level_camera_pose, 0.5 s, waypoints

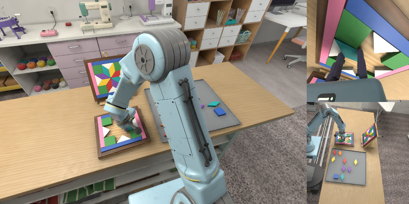R -132 602 414, 6 99 11, -43 13 -90, 33. Base. Head -17 45. Camera 1507, 0 71 71, 100 0 0
R467650354506599511457513410033 B500500500 E500500

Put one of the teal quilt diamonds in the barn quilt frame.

R467651354506599512458513410048
